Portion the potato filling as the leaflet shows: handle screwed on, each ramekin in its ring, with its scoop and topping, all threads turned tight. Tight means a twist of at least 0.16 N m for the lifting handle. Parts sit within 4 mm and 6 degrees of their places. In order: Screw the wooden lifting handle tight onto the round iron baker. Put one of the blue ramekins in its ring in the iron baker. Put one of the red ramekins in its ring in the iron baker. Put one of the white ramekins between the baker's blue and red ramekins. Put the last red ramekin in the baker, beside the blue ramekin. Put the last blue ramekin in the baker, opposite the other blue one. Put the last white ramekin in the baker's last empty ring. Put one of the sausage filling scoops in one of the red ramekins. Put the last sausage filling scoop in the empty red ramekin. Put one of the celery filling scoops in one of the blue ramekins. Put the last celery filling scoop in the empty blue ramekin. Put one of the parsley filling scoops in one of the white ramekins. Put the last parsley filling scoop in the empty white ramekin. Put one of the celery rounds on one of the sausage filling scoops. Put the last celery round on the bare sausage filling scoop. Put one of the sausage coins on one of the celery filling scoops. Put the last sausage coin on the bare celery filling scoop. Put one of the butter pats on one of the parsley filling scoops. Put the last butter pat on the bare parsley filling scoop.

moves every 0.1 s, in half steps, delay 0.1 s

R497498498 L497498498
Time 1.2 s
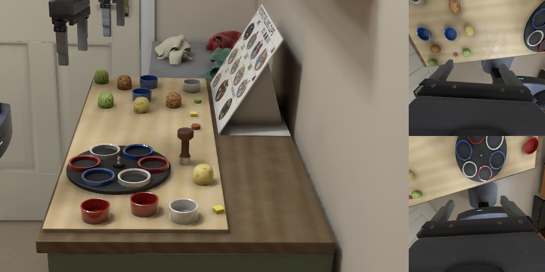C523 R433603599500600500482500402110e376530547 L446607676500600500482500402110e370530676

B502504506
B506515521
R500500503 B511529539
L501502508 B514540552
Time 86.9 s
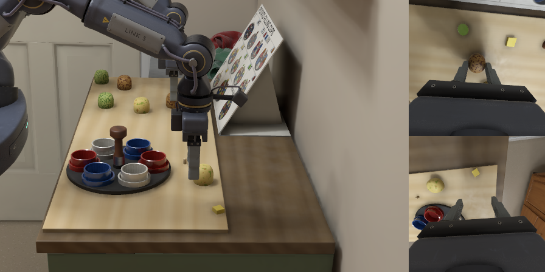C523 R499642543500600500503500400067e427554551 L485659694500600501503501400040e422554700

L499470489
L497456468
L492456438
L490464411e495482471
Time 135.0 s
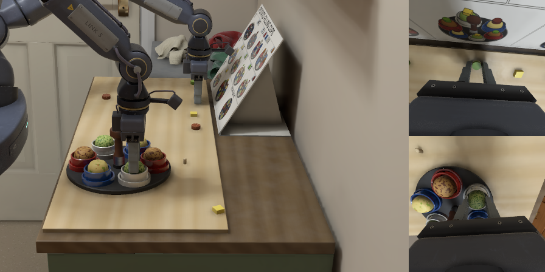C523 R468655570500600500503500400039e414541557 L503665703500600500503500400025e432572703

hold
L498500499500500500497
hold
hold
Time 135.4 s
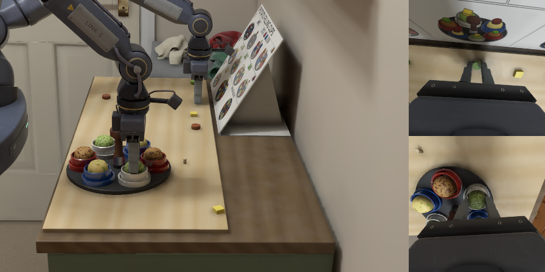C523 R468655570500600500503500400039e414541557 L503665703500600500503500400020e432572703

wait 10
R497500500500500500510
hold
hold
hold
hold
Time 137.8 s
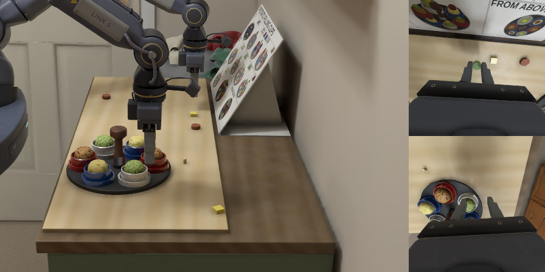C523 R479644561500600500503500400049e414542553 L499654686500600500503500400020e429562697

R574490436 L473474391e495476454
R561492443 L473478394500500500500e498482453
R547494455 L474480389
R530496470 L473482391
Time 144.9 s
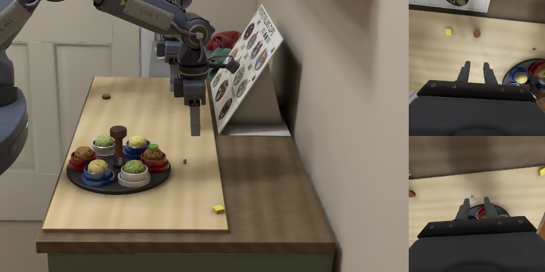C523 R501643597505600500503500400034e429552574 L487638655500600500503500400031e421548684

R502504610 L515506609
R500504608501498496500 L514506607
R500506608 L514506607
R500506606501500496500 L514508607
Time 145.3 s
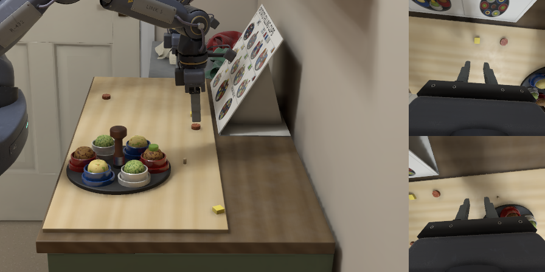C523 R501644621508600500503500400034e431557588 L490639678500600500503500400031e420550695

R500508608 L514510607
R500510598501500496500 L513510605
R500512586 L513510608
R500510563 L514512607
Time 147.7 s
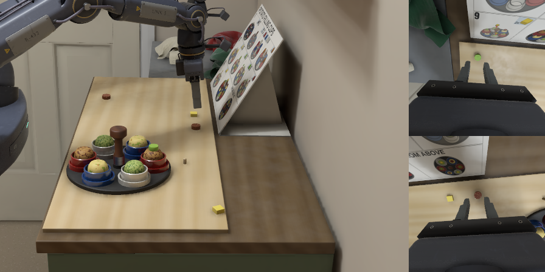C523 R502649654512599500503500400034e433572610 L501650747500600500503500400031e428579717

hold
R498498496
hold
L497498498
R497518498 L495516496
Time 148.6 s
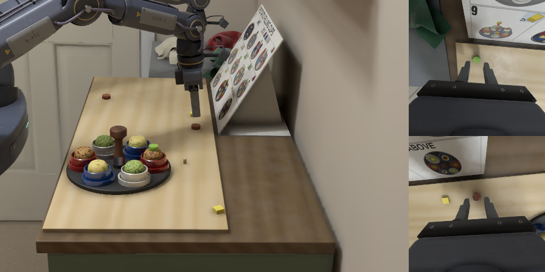C523 R502657654512599500503500400034e434574610 L500657746500600500503500400031e428580718

R497528498 L498528499
R497518498 L497518498
R498510499 L497510498
R498504499
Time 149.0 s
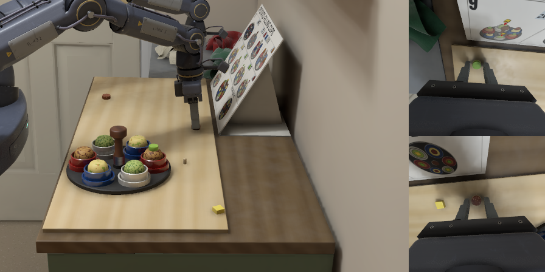C523 R501664653512599500503500400034e435577610 L500664746500600500503500400031e429583718

hold
L498498499
hold
hold
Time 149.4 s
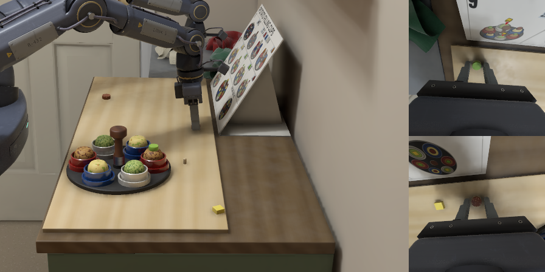C523 R501665654512599500503500400034e435577610 L500665746500600500503500400031e429584719

hold
L497496498500500500495
hold
hold
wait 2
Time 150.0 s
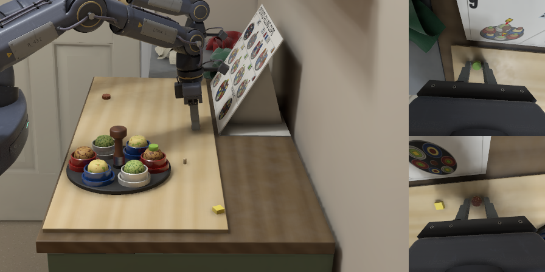C523 R501665654512599500503500400034e435577610 L500665746500600500503500400026e429584719

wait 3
L497498498501500498497
L497498498501500498496
L497498498500500500500
hold
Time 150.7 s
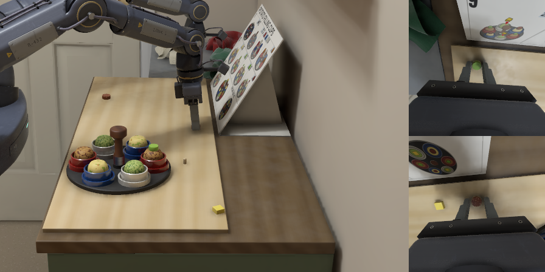C523 R501665654512599500503500400034e435577610 L500665746500600500503500400026e429583719

L500498497500500500497
hold
hold
hold
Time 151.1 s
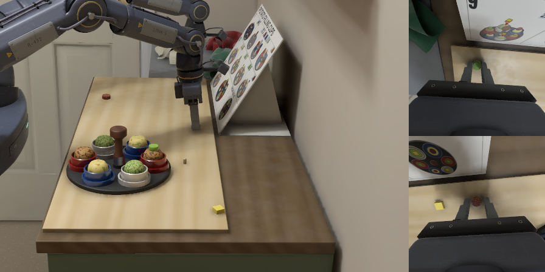C523 R501665654512599500503500400034e435577610 L500665746500600500503500400020e429584719

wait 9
R498498499500500500497
hold
hold
hold
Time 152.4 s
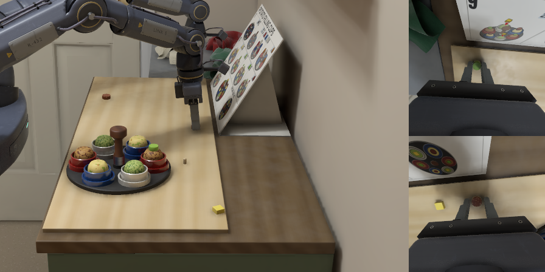C523 R502664654512599500503499400031e435577611 L500665746500600500503500400019e429584719

R497498498503500500497
hold
R498498496500500500497
hold
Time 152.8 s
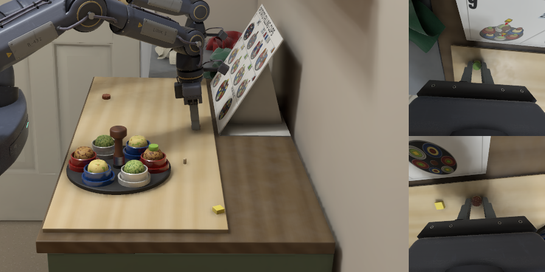C523 R501665654512599501503501400025e435577610 L500665746500600500503500400019e429584719

R498498499500500500497
hold
hold
R497498498500500500497
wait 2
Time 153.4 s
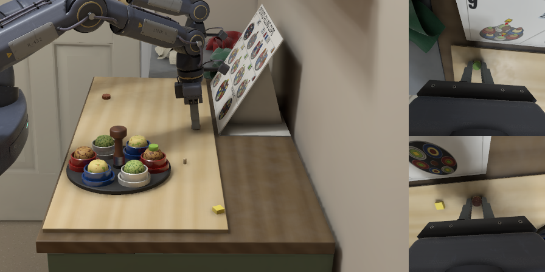C523 R501665654512599500503500400023e435577610 L500665746500600500503500400019e429584719

R498490493 L495488494
R495474484 L491470486
R489462461 L485458463
R484462435 L474460435e474436491
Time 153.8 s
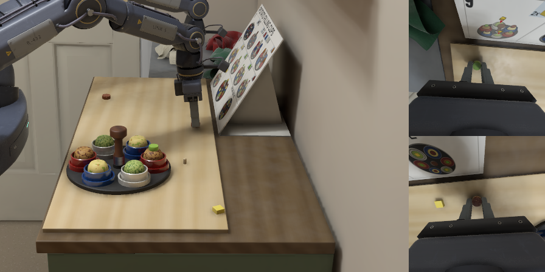C523 R501661652512599501503500400023e435575609 L499661744500600500503500400019e428581718

R481466413e491438436 L464466412
R478468397 L458470400
R476470393 L457472394
R474472392 L456476393
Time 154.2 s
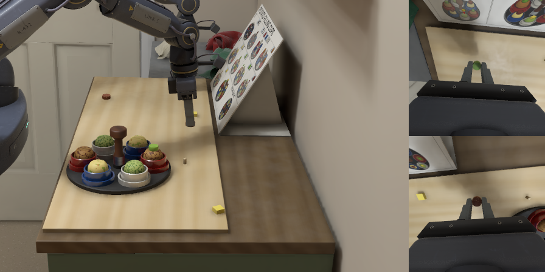C523 R497654633512599501503500400023e432561597 L492655725500600500503500400019e422565715

R475474395 L457480394
R474474392 L454482392
R476476393 L456482393
R475476391 L457484392
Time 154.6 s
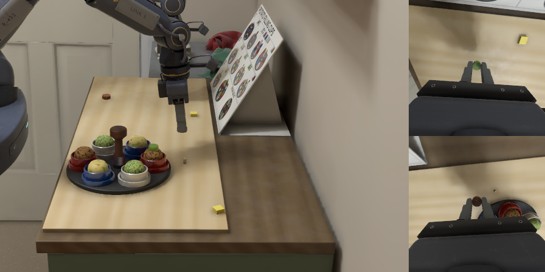C523 R492649611512599501503500400023e426550582 L483651703500600501503501400019e416553707

R474478392 L457484392
R476480393 L456486393
R475480395 L457486394
R476480393 L456488393
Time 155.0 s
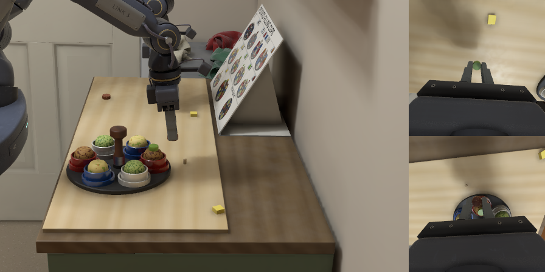C523 R487645588512599501503500400023e419543567 L474648680500600501503501400019e412545699

R475482391 L455488390
R475486395 L457488394
R477488402 L456488393
R480494414 L456490393
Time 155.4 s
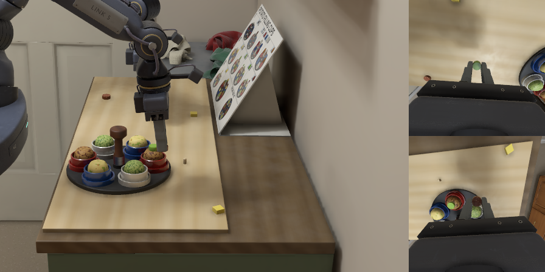C523 R482641565512599501503500400023e412540555 L465646657500600501503501400019e410541690

R484498432 L456492393
R489504459 L456492396e505498454
R493506480 L456492396e506500452
L456492393
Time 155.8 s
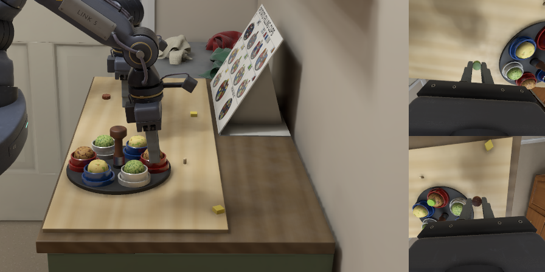C523 R480642553512599501503500400023e408539549 L456644635500600501503501400019e410539680

L455494390
L457494394
L456496393
L456496396
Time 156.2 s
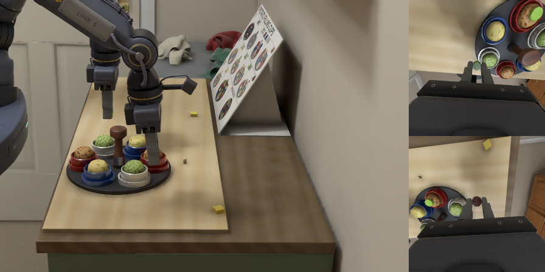C523 R480642552512599501503500400023e408539549 L448643611500600501503501400019e411540666

L457498402
L465502418
L471504435
L482504458
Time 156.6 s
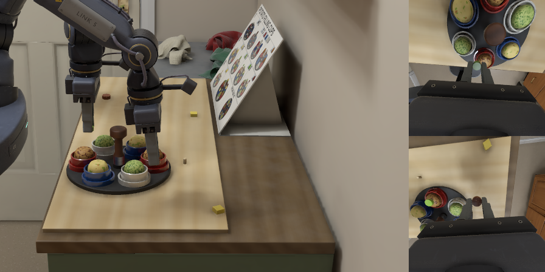C523 R480642552512599501503500400023e408539549 L440643592500600501503501400019e410542652

L488504473
L493504490
L497502498
hold
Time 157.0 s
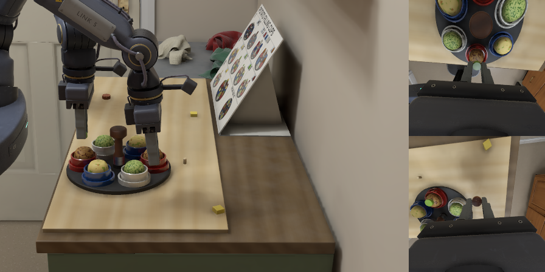C523 R480642552512599501503500400023e408539549 L437644586500600500503500400019e410544647

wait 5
R498498503
R498498506 L499500504
hold
R499498504 L499498504
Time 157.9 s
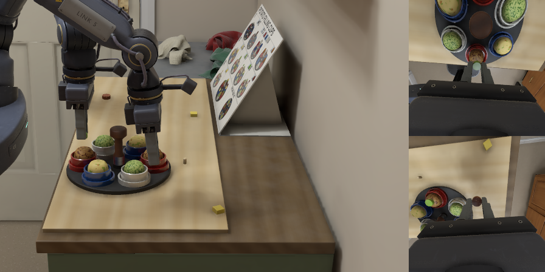C523 R480642552512599501503500400023e408539549 L438645587500600500503500400019e410544647

L498498503
hold
hold
L499510502
L500524503
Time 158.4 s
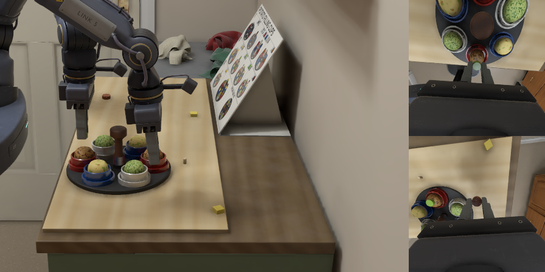C523 R480642553512599501503500400023e408539549 L438645587500600500503500400019e410544647

L500530503
L499524502
L498516503
L498508503
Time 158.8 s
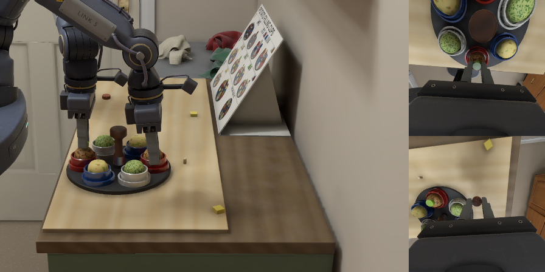C523 R480642553512599501503500400023e408539549 L438650587500600500503500400019e412546645

L499504502
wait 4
L499498502500500500516
hold
hold
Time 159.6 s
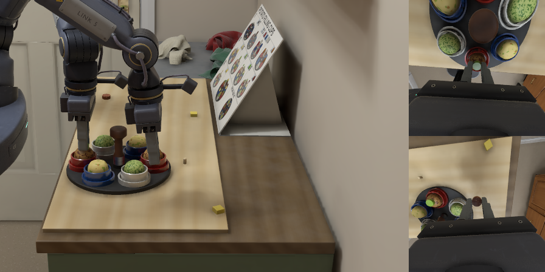C523 R480642553512599501503500400023e408539549 L438651587500600500503500400019e412547645

hold
hold
hold
L496494502
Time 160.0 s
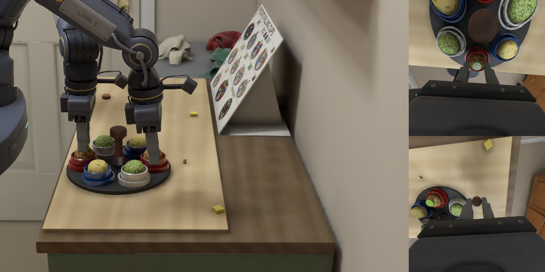C523 R480642553512599501503500400023e408539549 L438651587500600500503500400035e412547645

L496474505
L498458516
L497456543
R491496506 L496462575e488468569
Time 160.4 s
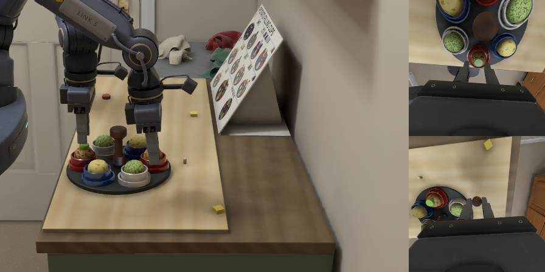C523 R480642553512599501503500400023e408539549 L438646589500600500503500400035e411544647

R472494517 L496472598
R451492528 L497482606
R431492538 L497488606
R419492546 L497490609
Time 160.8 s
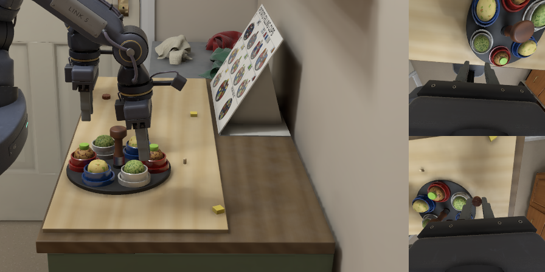C523 R473641556512599501503500400023e404537550 L438641609500600500503500400035e407537663

R414494550 L496492610
R416496547 L495494609
R427502540 L497496606
R442508533 L497498606
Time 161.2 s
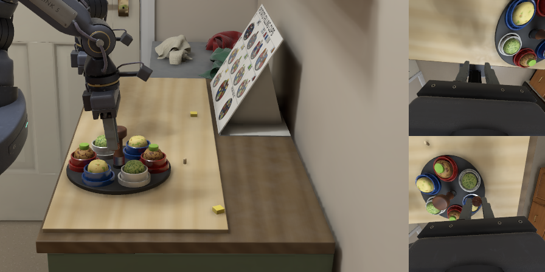C523 R456641566512599500503500400023e392531550 L437639632500600500503500400035e399533679

R460512522 L496500608
R477512513 L496502608
R489508504 L497502606
R496504502 L497504606
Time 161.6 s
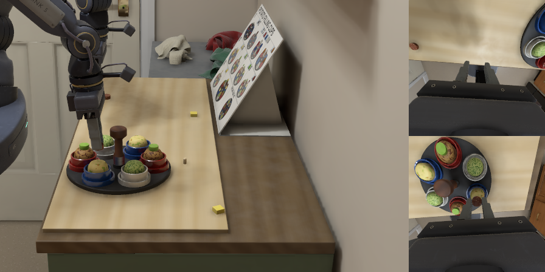C523 R449643570512599500503500400023e389530551 L437640655500600500503500400035e391531692

R497502500 L497506606
L496508608
L496508608
L496510608
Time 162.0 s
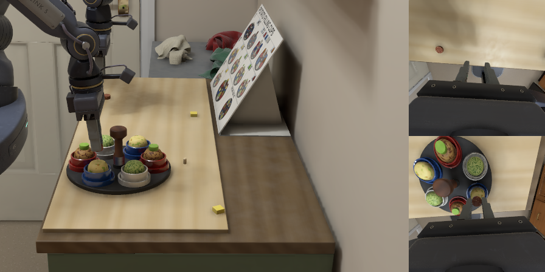C523 R448644570512599500503500400023e389530551 L436641678500600500503500400035e383531699

L497514606
L498518602
L497522586
L496524568
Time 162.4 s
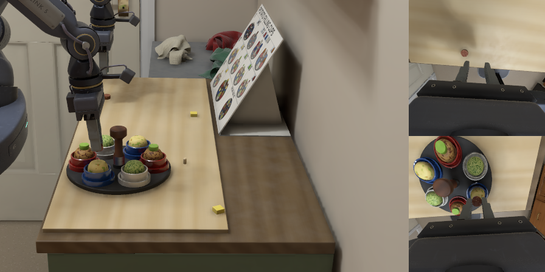C523 R448644570512599500503500400023e389530551 L436645699500600500503500400035e379531703

L499522544
L497518523
L498510509
L499504502
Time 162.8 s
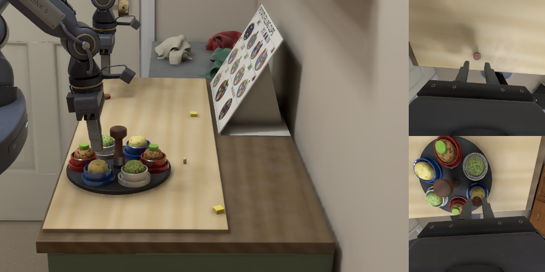C523 R448644570512599500503500400023e389530551 L436649708500600500503500400035e382533706

hold
L498500499
L497500500
hold
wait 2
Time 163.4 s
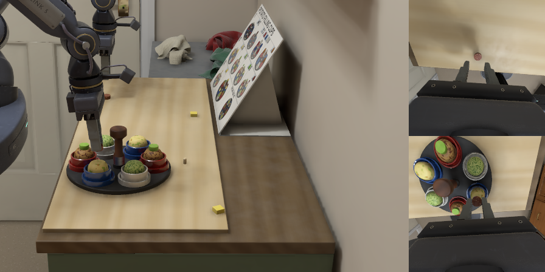C523 R448644570512599500503500400023e389530551 L436650708500600500503500400035e383533706

hold
L498498499
R497500498 L498498496
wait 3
R498514499 L497524498
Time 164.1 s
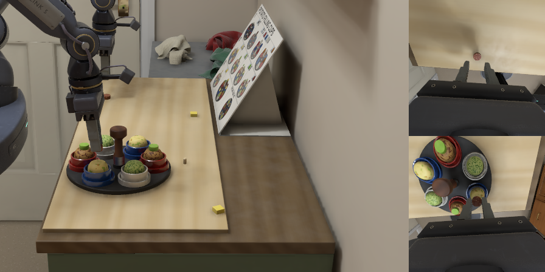C523 R448644570512599500503500400023e389530551 L436650708500600500503500400035e383533706

R498530499 L496548495
R500532500 L498556496
R500524500 L498548499
R498512499 L497538500
